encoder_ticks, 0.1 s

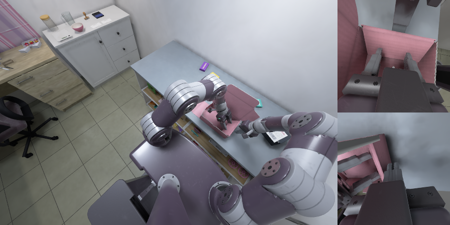R joints -2 43 26 85 27 28 -22, 476 -126 55, -1 22 -98, -1 -98 -22, 4. L joints -13 43 52 56 71 43 -138, 476 -55 39, 1 -67 -74, -100 0 0, 55. Torso joints 739. Base. Camera -12 43 794, 32 32 -89, 70 -71 0
2024,2534,2346,3021,2357,2372,1800,4,1901,2543,2642,2683,2861,2541,479,55,739,0,0,2048

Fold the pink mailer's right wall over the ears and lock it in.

2010,2540,2348,3016,2363,2364,1807,7,1889,2572,2640,2658,2879,2538,473,55,739,0,0,2048
